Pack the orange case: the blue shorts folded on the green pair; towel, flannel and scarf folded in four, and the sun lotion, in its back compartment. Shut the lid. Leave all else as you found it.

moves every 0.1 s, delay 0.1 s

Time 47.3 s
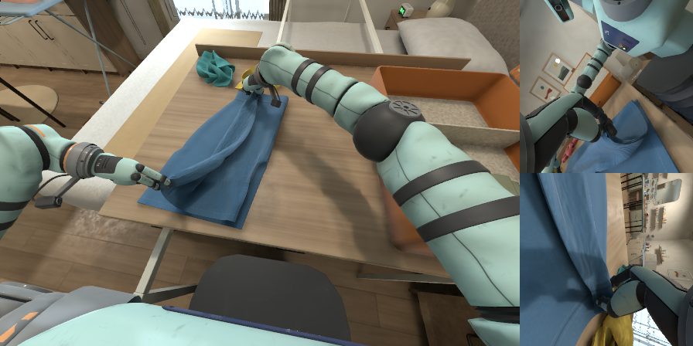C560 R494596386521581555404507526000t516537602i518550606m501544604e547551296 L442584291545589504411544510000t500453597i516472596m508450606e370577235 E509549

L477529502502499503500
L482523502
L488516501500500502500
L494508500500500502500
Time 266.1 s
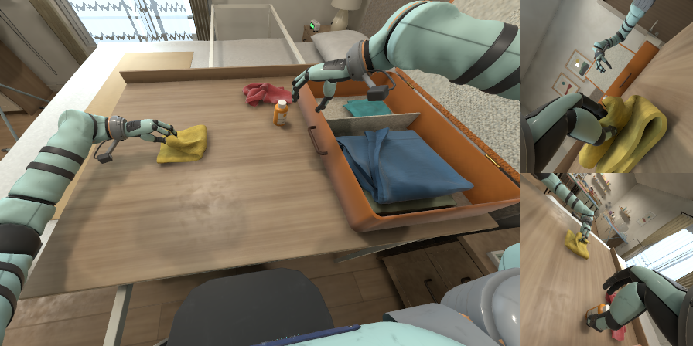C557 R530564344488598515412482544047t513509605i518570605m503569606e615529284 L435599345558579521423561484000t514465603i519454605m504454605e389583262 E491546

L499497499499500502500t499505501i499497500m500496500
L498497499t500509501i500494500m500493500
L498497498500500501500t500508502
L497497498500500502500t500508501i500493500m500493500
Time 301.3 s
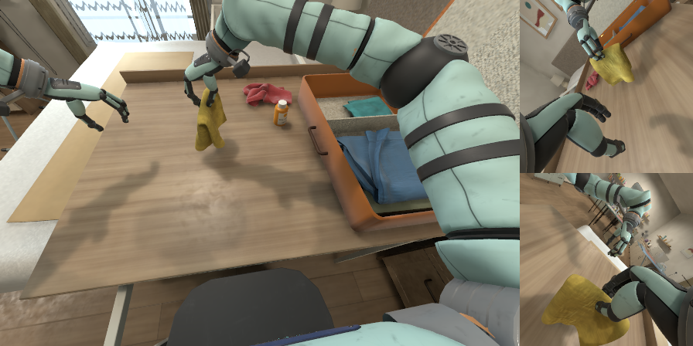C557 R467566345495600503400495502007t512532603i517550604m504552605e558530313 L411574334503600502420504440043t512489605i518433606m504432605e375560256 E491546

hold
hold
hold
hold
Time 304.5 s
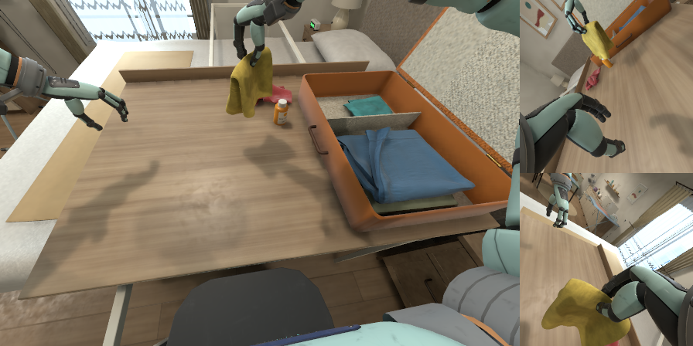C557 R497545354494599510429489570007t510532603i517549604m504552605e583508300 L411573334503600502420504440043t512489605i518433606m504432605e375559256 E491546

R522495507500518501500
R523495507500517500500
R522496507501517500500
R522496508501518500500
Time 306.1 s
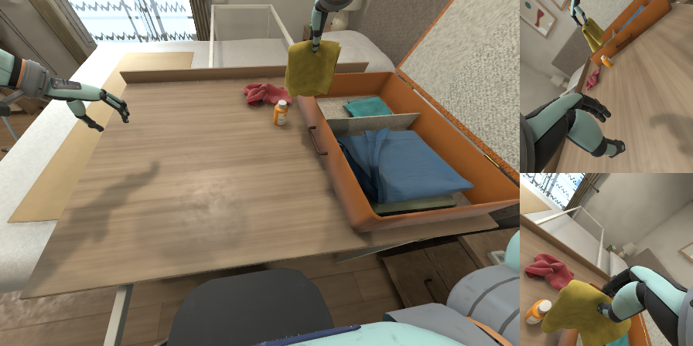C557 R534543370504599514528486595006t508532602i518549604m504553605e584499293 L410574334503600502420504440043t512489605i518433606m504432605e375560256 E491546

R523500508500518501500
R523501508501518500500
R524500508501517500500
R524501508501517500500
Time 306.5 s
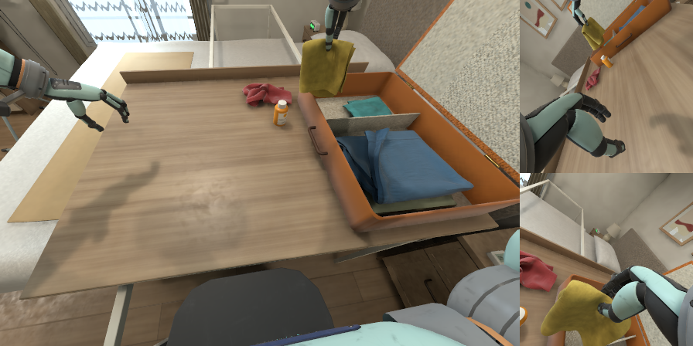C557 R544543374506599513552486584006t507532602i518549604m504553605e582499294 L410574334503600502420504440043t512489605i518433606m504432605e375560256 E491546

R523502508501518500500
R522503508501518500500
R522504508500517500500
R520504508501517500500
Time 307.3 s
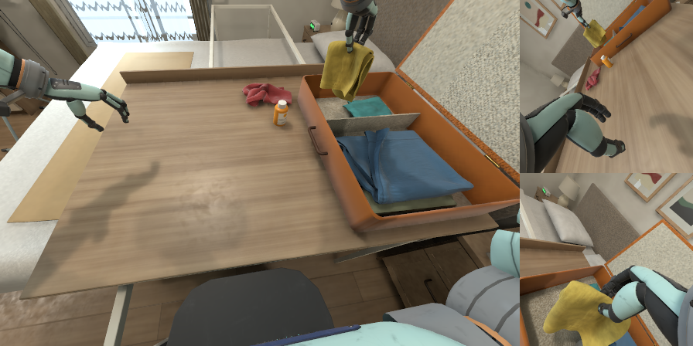C557 R561548382511599509588486545006t507532602i518549604m504552605e572504301 L410574334503600502420504440043t512489605i518433606m504432605e375560256 E491546

R508526504500515500500
R507535503500513500500
R504531501500510500500e486519511
R503521500500506500500e489514508
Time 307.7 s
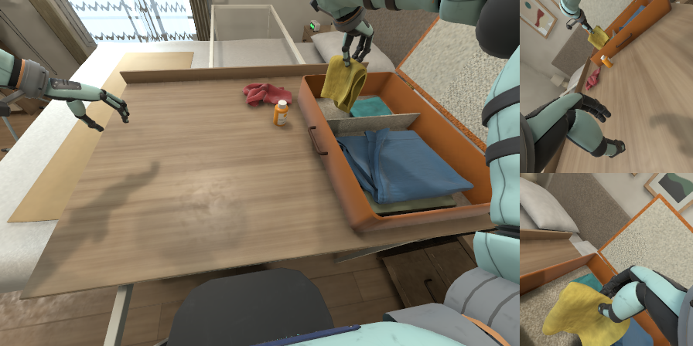C557 R564559383513599507595486527006t507532602i518548604m504552605e568510305 L410574334503600502420504440043t512489605i518433606m504432605e375560256 E491546

R501510499501503500500
hold
hold
R501498498
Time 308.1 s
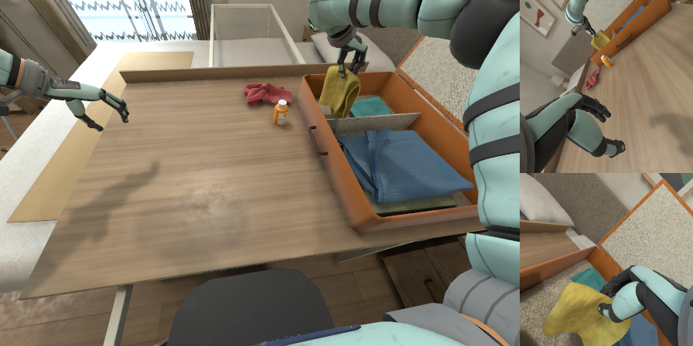C557 R565565384513599507597486521006t507532602i518548604m504552605e566513306 L411574334503600502420504440043t512489605i518433606m504432605e375559256 E491546

hold
hold
hold
hold
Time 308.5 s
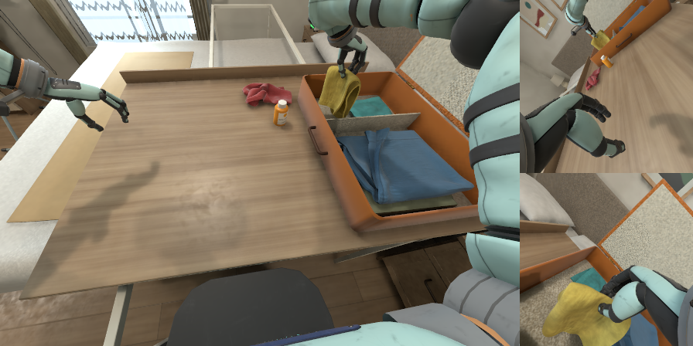C557 R565565384513599507597486521006t507532602i518548604m504552605e566512306 L410574334503600502420504440043t512489605i518433606m504432605e375560256 E491546

hold
hold
hold
hold
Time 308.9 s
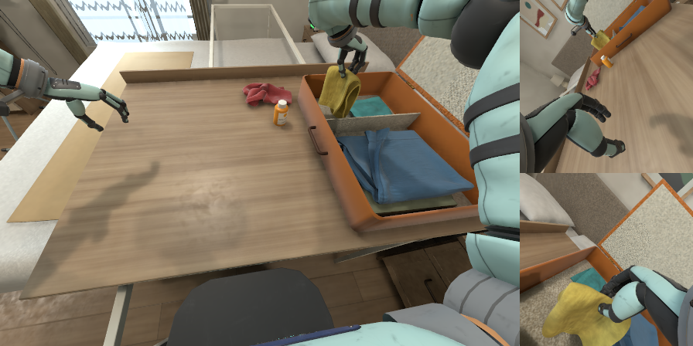C557 R565565384513599507597486521006t507532602i518548604m504552605e566512307 L410574334503600502420504440043t512489605i518433606m504432605e375559256 E491546

hold
hold
R502504499
R503510499
R505516499
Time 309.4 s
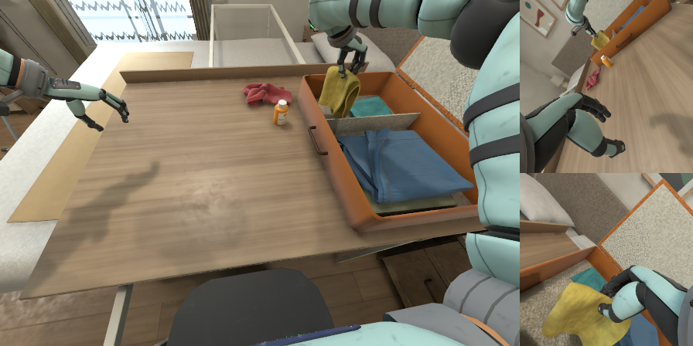C557 R565567384513599507597486521006t507532602i518548604m504552605e566514307 L411574334503600502420504440043t512489605i518433606m504432605e375560256 E491546

R508519500
R514516501
R519512501501500500500
R521509501
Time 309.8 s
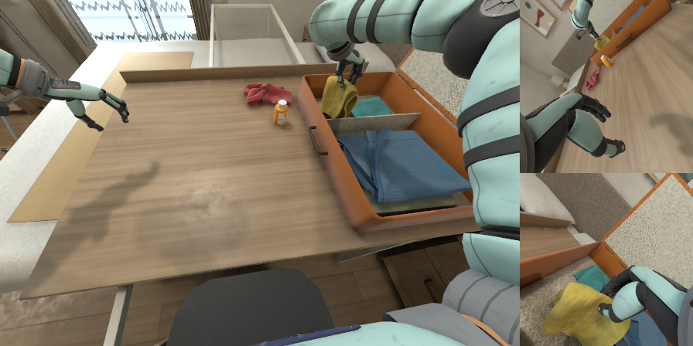C557 R568574384513599507597486521006t507532602i518548604m504552605e568516308 L411574334503600502420504440043t512489605i518433606m504432605e375559256 E491546

R522508501501500501500
R523507501501500502500
R523507501502500502500
R523507501502500502500
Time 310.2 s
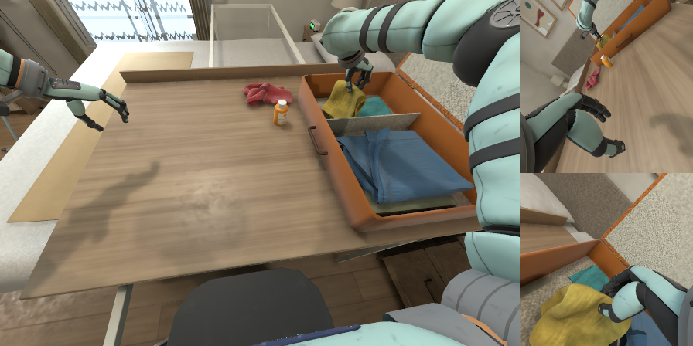C557 R579578386511599508597487521006t507532602i518548604m504552605e575519307 L410574334503600502420504440043t512489605i518433606m504432605e375560256 E491546

R524505502501500502500
R524505502501500502500e513513499
R523506501501500503500
R524506500501500504500
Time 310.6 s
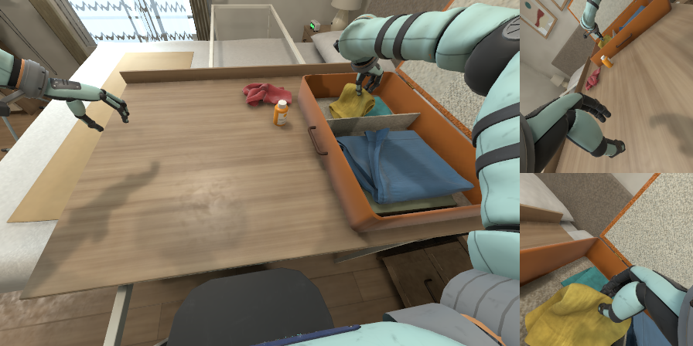C556 R589582388508599510597490521006t507532602i518548604m504552605e582524306 L410574334503600502420504440043t512489605i518433606m504432605e375560256 E491546

R523506501501500504500
R523505502501500503500
R523506501501500504500
R523506501501500504500
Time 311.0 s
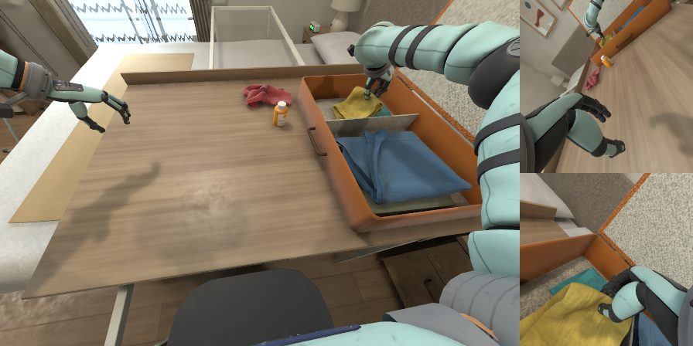C556 R599586389502599511598496521006t507532602i518548604m504552605e587527306 L410575334503600502420504440043t512489605i518433606m504432605e375560256 E491546

R523505501501500504500
R523506501501500505500
R523507501501500505500
R523507501501500505500
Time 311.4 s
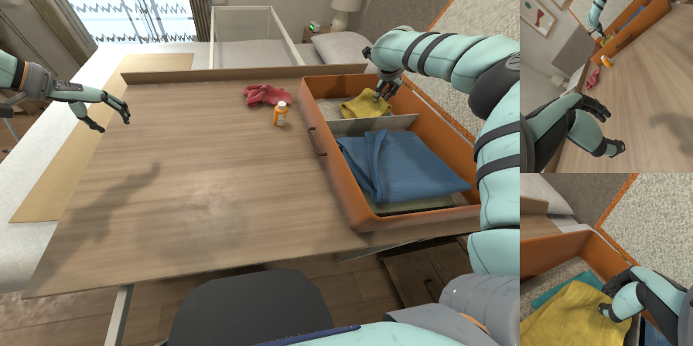C556 R607589390496599512598502521006t507532602i518548604m504552605e589531305 L410574334503600502420504440043t512489605i518433606m504432605e375560256 E491546

R522506500501500506500
R517505500501500505500
R512503499501500503500
hold
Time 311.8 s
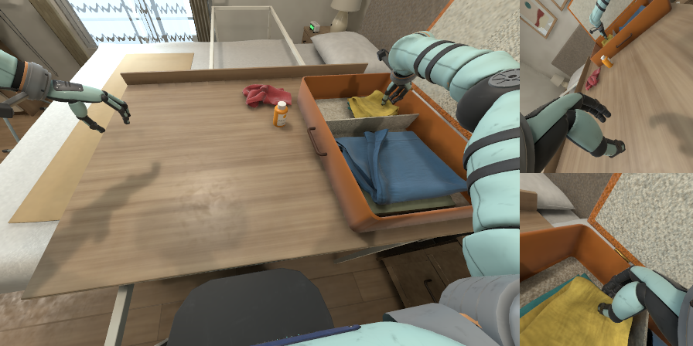C556 R617593392487598513597510521006t507532602i518549604m504552605e590538306 L410574334503600502420504440043t512489605i518433606m504432605e375560256 E491546

R501499498
R500498498
hold
hold
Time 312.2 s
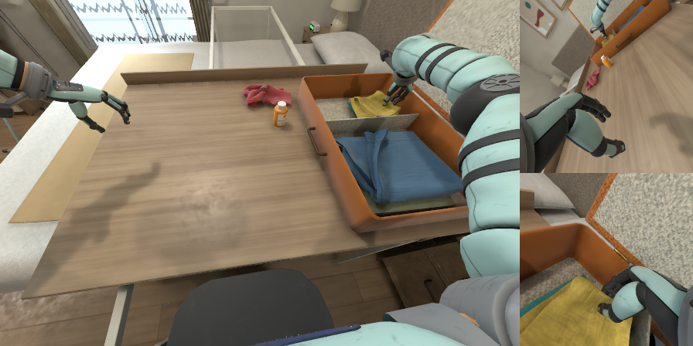C556 R618593392487598513597510521006t507532602i518549604m504552605e590538306 L410574334503600502420504440043t512489605i518433606m504432605e375560256 E491546

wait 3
R500499497
R500500497
hold
R499499498t506507498i500496499m499496499
R499499498t506498501i500502501m499500500
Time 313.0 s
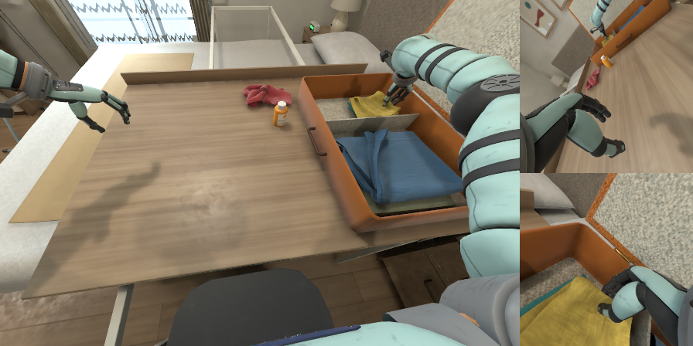C556 R618593392487598513597510521006t507532602i518549604m504552605e590538306 L410574334503600502420504440043t512489605i518433606m504432605e375560256 E491546

Rt505491502i500507501m499504500
R500499497t505491502i500507501
Rt503492501i500506500m500503500
Rt502494500i500502500
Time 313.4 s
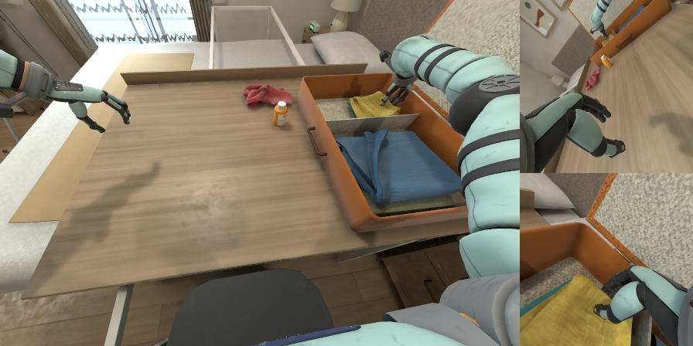C556 R618594392487598513597510521019t512524604i518556605m503556605e590539306 L410574334503600502420504440043t512489605i518433606m504432605e375560256 E491546

Rt501496500
Rt501494500i500502500m500503500
R499498498500500499500t500495500
R499498498501500498500t500495500i500503500m500503500
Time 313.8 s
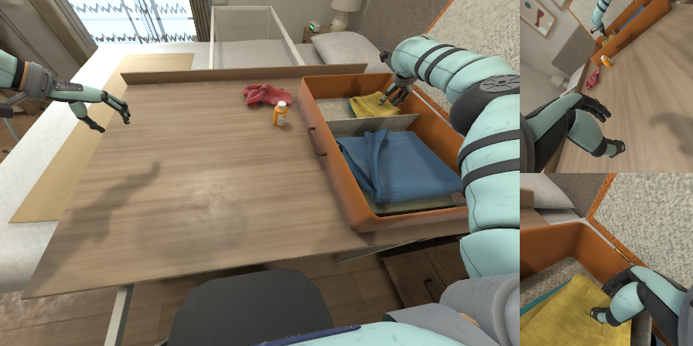C556 R618594392487598513597510521027t514518604i518558605m503558605e590539306 L410574334503600502420504440043t512489605i518433606m504432605e375560256 E491546

R499498497501500497500t500495500i500504500m500503500
R499498497t499495500i500504500m500504500
R499497498501500498500t499493500i500505500m500505500
R499496498501500497500
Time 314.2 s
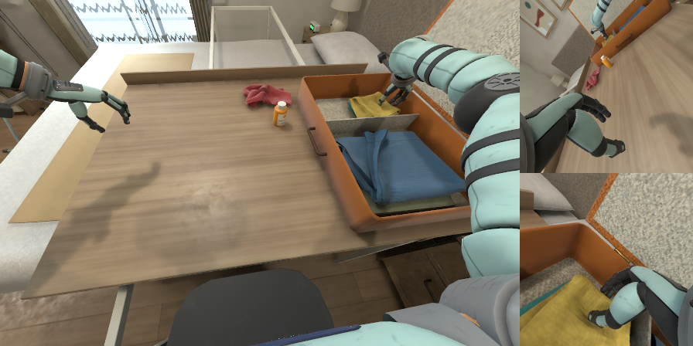C556 R618593392490599514597507521036t513513604i518562605m503562605e591537306 L410574334503600502420504440043t512489605i518433606m504432605e375560256 E491546

R499490497501499496500t499495500i500503500m500503500
R499483496501498495500t500499500
R499474496501498495500t500502500
R499468495501498496500t500503500e500480497
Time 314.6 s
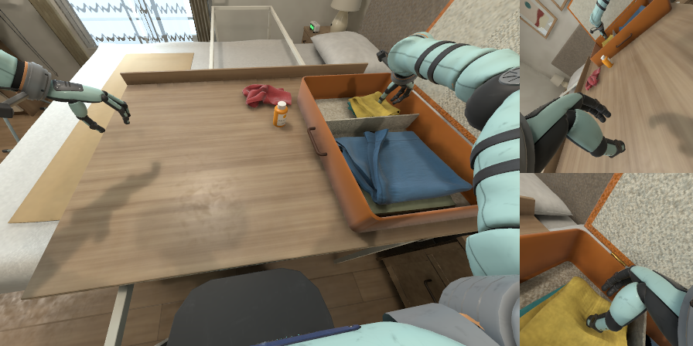C556 R618590391496599515597501523044t513509604i518566605m503566605e592534304 L410574334503600502420504440043t512489605i518433606m504432605e375560256 E491546

R495467494501495496500t500503500e504478492
R490469493501492495500e508479490
R484472490500492496500
R479478488500492497500
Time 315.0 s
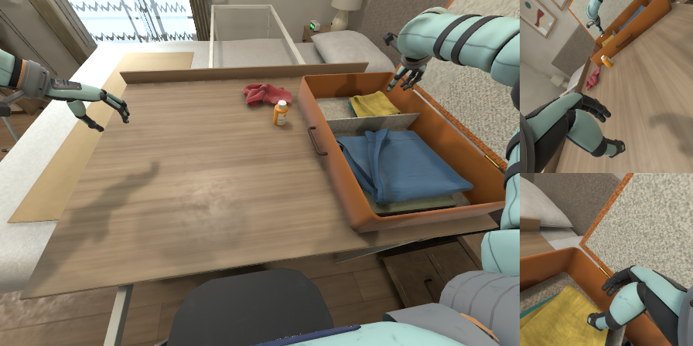C556 R615575389502599517595493532042t513512604i518566605m503566605e597521298 L410574334503600502420504440043t512489605i518433606m504432605e375560256 E491546

R481484491500494497500
R487490494500496498500
R493495497
R498498498
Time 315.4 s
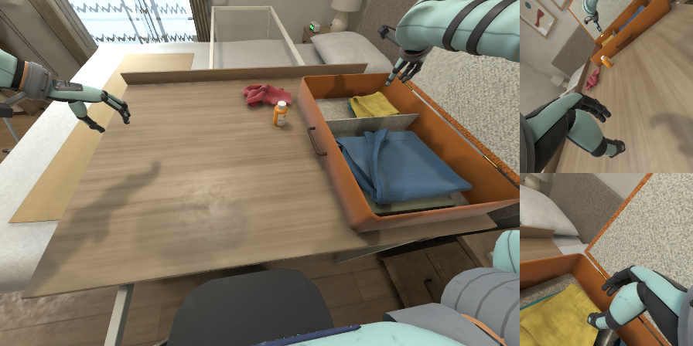C556 R608570386504598517591489539041t513512604i518566605m503566605e598517296 L410574334503600502420504440043t512489605i518433606m504432605e375560256 E491546

hold
hold
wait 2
R499498498
hold
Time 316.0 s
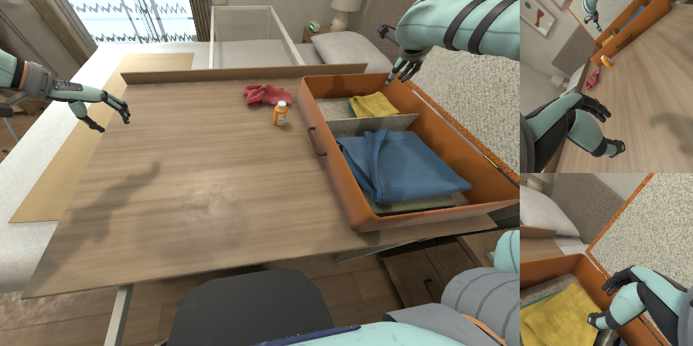C556 R607569386504598517591489539041t513512604i518566605m503566605e598517295 L410574334503600502420504440043t512489605i518433606m504432605e375560256 E491546

hold
hold
R490494495500497499500
R478489491500494498500t500501500
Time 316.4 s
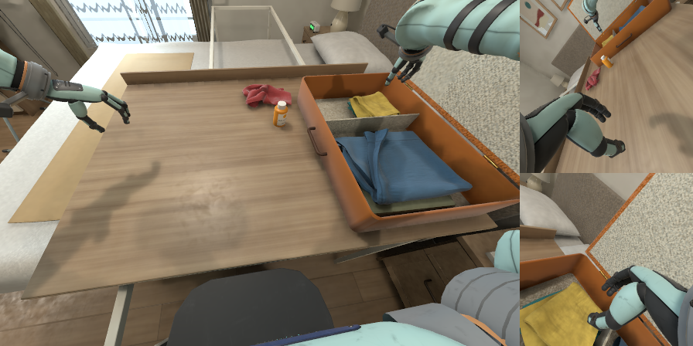C556 R607569386504598517591489540041t513512604i518566605m503566605e598517295 L410574334503600502420504440043t512489605i518433606m504432605e375560256 E491546

R468484487499491497500i500499500m500499500
R460482485499488497500i500499500m501500500
R455483485499487497500t500505500i500497500m500499500e494486496
R454486487499487496500t500502500i500499500m500499500
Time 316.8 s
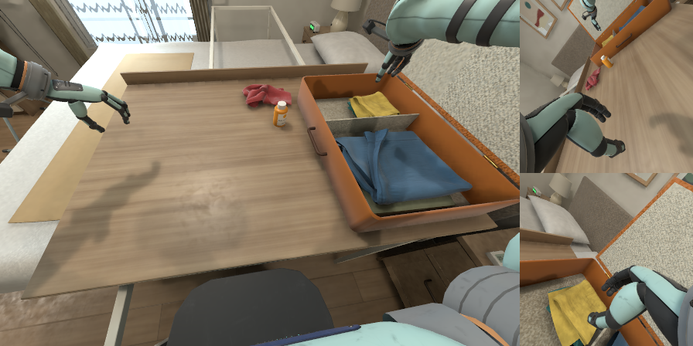C556 R589562380506598518582485555039t513514604i518565605m504566605e599510291 L410574334503600502420504440043t512489605i518433606m504432605e375560256 E491546

R454488488499487496500t500505500i500497500m500498500
R453488489499487497500t500499500i500499500m500501500
R453491489498487497500t500499500i500501500m500499500
R452493490498486496500t500499500i500501500
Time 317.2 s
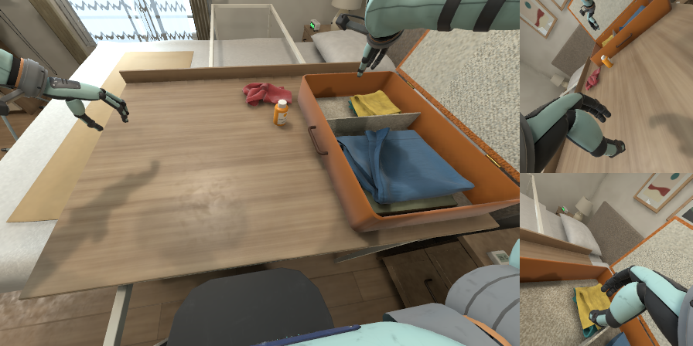C557 R571557375509598518570481569036t513516604i518563605m504565605e596506291 L410573334503600502420504440043t512489605i518433606m504432605e375559256 E491546

R453495491499486496500
R453496492500486497500i500499500m500499500e479493508
R452499492501486497500t500504500i500497500
R452501492503487498500t500501500i500499500m500499500
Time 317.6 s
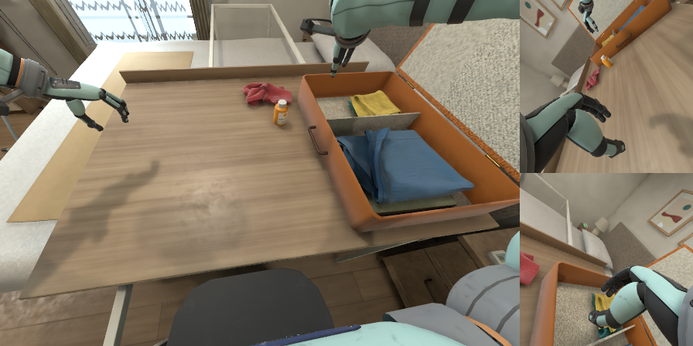C557 R550556372511598519553478582036t513515604i518563605m504564605e589503294 L410573334503600502420504440043t512489605i518433606m504432605e375559256 E491546

R453503494504488499500t500504500i500497500m500499500
R453506496505489499500t500499500i500499500m500501500
R454508497505489499500i500501500m500499500
R454510498505489499500t500499500i500501500
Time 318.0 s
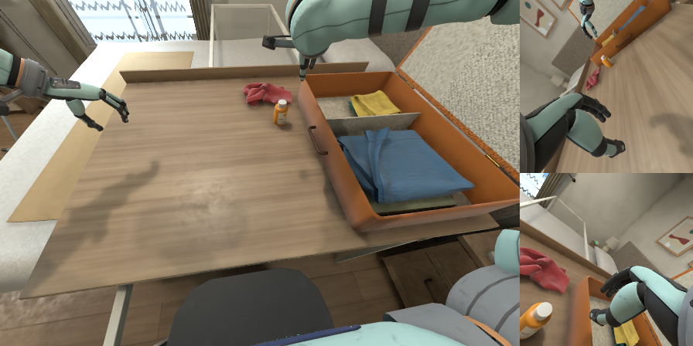C557 R526559371510596528535471589033t513517604i518561605m504563605e576502299 L410573334503600502420504440043t512489605i518433606m504432605e375559256 E491546

R455512500505489499500
R456514502505489499500m500499500e469510512
R457516505506488499500
R461520507506487499500t500501500i500499500m500499500
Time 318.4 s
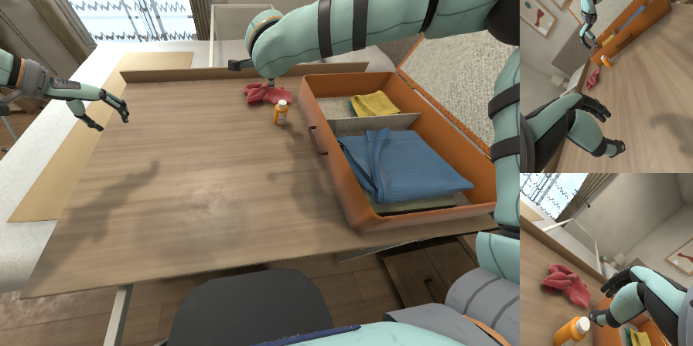C557 R508565372507593535521464591033t513517604i518562605m504562605e566505303 L411574334503600502420504440043t512489605i518433606m504432605e375560256 E491546

R471525512507486499500t500505500i500497500
R482527518508487499500t500502500i500498500m500499500
R490531524509491500500t500504499i500497499m500499500
R495534529509496500500t499500500i500499500m500499500e485536511
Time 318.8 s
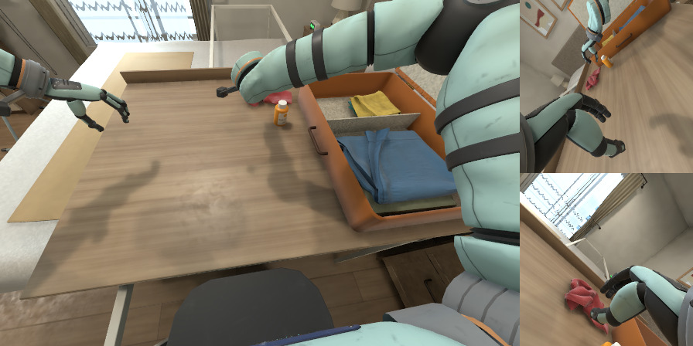C557 R495578380501588547502453588027t513520604i518559605m504561605e556519310 L411574334503600502420504440043t512489605i518433606m504432605e375560256 E491546

R497535531509498500500t500502500i500498500e480539510
R498533530508498501500t500506499i500496500m500499500e482538507
R499526524506499501500t500501500i500499500m500500501
R501517517504499500500t500498500i500502500m500499500
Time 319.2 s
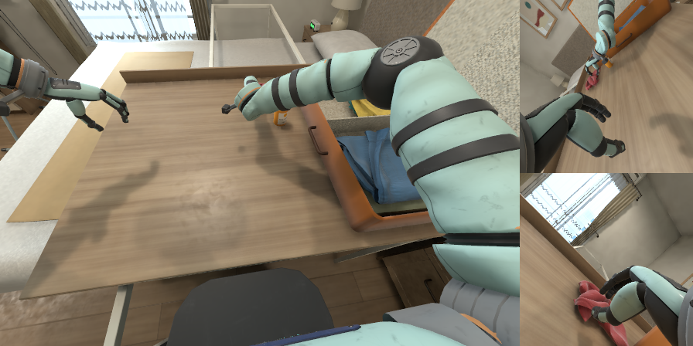C557 R493591392500583555500445583022t513523604i518556605m504560605e551531312 L411574334503600502420504440043t512489605i518433606m504432605e375560256 E491546

R503508508m500499500
hold
R502498499
hold
